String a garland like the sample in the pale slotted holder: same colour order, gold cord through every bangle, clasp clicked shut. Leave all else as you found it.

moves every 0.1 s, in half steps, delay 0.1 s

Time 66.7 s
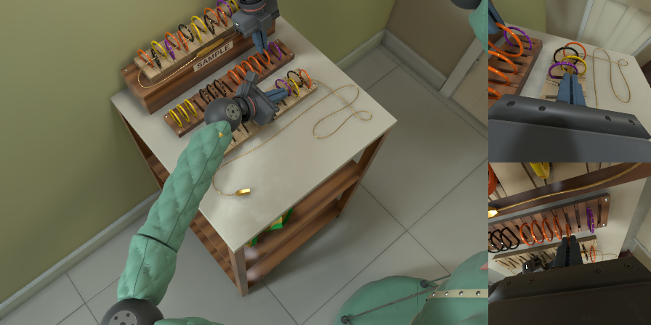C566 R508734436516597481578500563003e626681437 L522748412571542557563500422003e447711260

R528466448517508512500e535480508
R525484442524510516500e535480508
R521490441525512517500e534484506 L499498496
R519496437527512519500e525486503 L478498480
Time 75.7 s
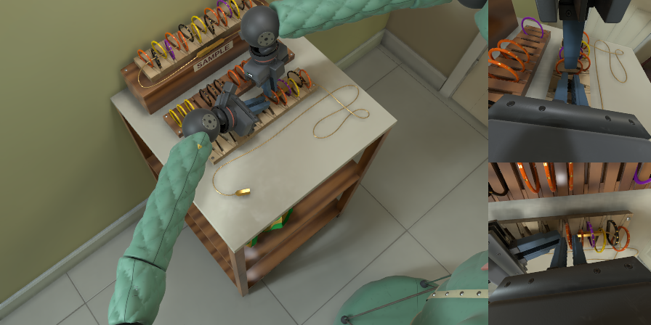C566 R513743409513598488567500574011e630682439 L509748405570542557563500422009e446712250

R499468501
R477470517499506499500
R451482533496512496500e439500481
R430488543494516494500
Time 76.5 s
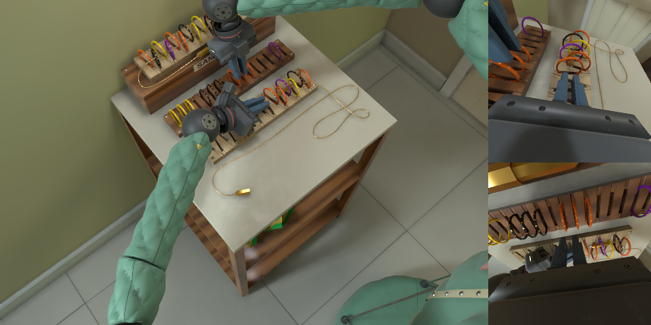C566 R488737419516597480577501564011e607682429 L509748405570542557563500422009e446712250

R434506481
R463504485
R490506496
hold
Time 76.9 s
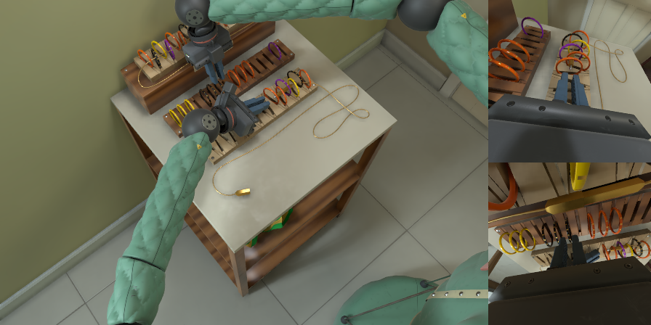C566 R478739417516597480578500563011e597683424 L509747405570542557563500422009e446712250

hold
hold
hold
hold
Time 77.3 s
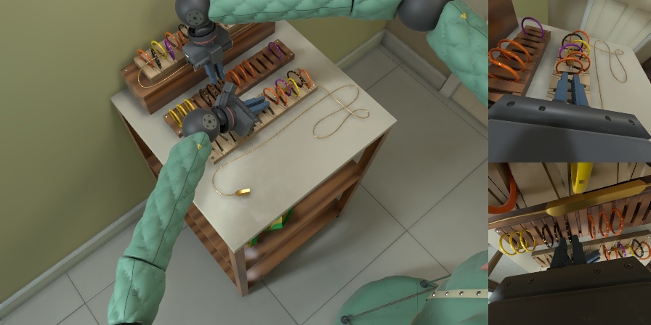C566 R478739416516597480578500563011e597683424 L509747405570542557563500422009e446712250

R503506497 L521498513
R503516497 L538500527
R503518500 L539500529
R504514501 L528498520
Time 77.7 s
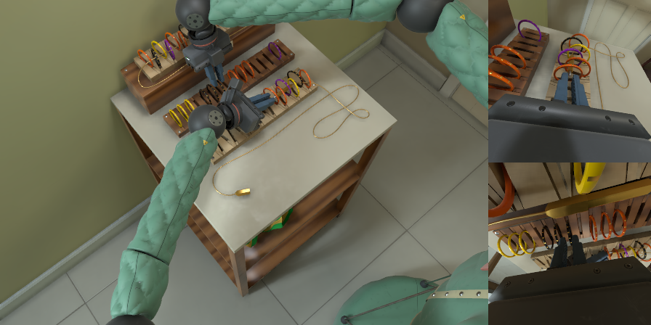C566 R478742416516597480578501563011e597684424 L515748409571542557563500422009e447712255

L513496507
hold
R501496499
hold
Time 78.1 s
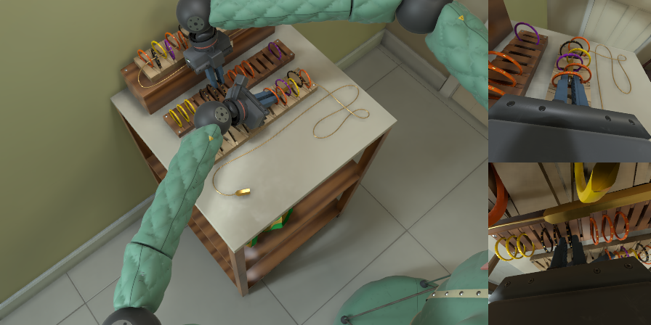C566 R478743416516597480578500563011e597685424 L516748410570542557563500422009e447712257

hold
hold
R503496500500500500489 L503498500500500500491
hold
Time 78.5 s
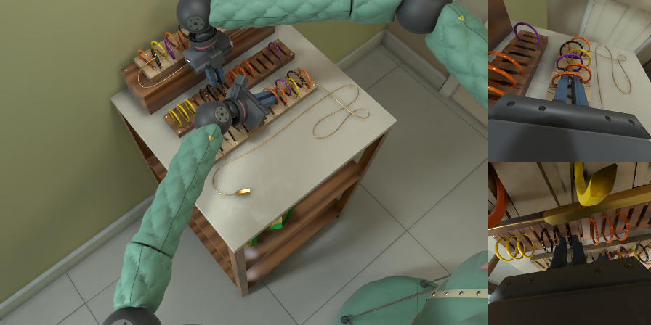C566 R478743416516597480578500563008e597685424 L516748410570542557563500422009e447712257

hold
L503496500
R504488499 L499496490
R504468499 L489496472
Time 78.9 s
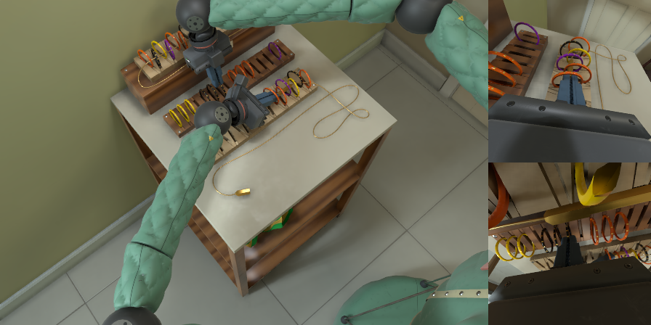C566 R478742416516597480578500563003e597685424 L516748410570542557563500422003e447712256

R511448497 L486496466
R527434496e507474502 L493496479
R545444495504502501500 L502498493499500501510
R561468491510504507500 L504498499499500501507
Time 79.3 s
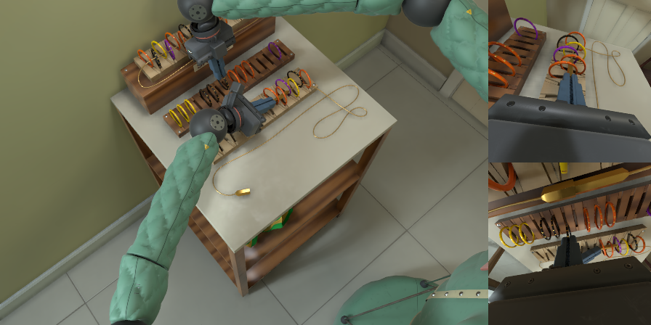C566 R483731416515597481578500563003e603678427 L514748405570542557563500422003e446712251

R565492484517508512500
R563498476522510515500
R563498467525512517500e569480525 L487496490
R566496464527512519500e568476521 L467496471e498512475
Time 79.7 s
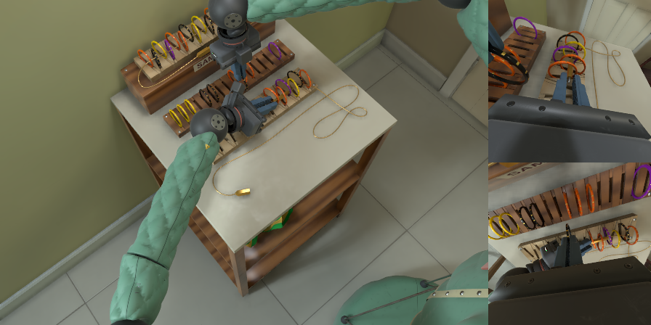C566 R496731411504600496582499557003e619673434 L513748404570543557563500422013e446712250

R566500464527512519500e563480519 L461496465e495512469
R560506467525510517500 L476494478e499510484
R551522473521508513500 L492498491e501512501
R540536475 Le503510511
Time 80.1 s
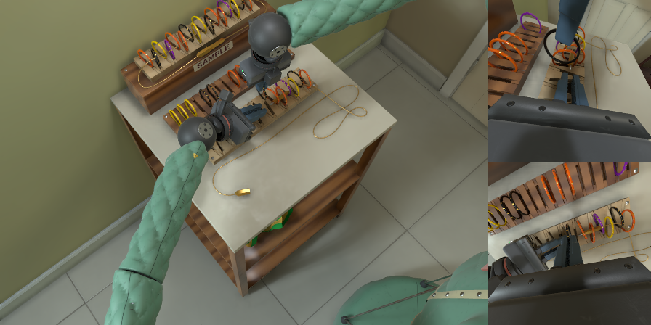C566 R509733404491599515586500550003e633668437 L507747399570543557563500422009e445712244

R527538479 L501498501
R513524490
R504506496
R503498497
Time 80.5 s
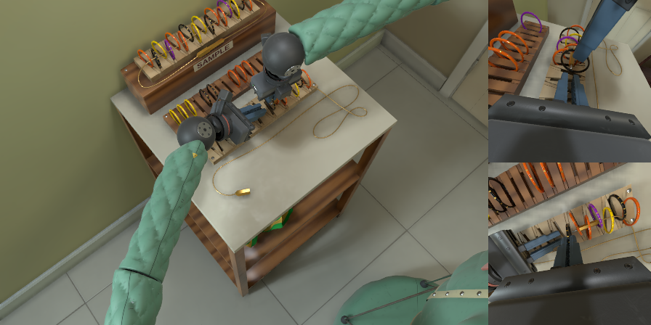C566 R512739402491598515587500550003e634671438 L507748400570543557563500422009e445712244

hold
hold
hold
R503508500
R501516499
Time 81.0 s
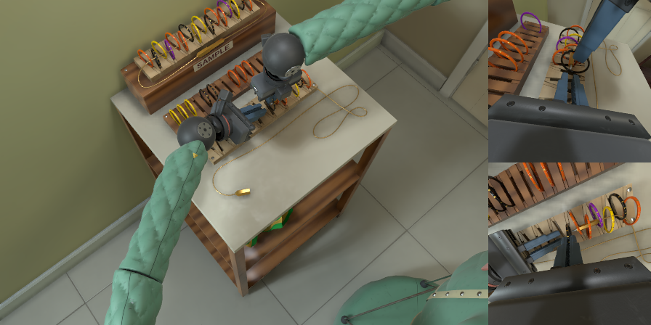C566 R512739402491598515587500550003e634671438 L507747399570543557563500422009e445712244

R503518500
R503512500
R503506500
hold
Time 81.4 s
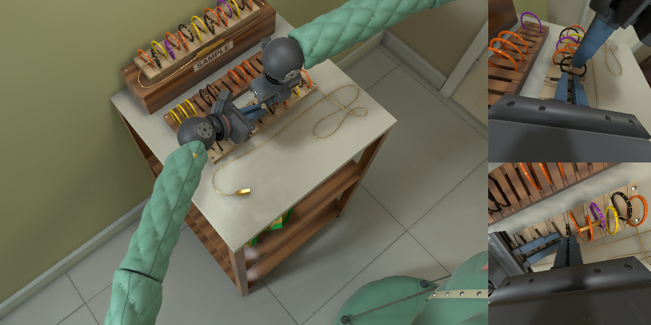C566 R512743402491598515587500550003e634673439 L507747399570543557563500422009e445712244

hold
R503498500499500501510
R503498500499500501508
hold
hold
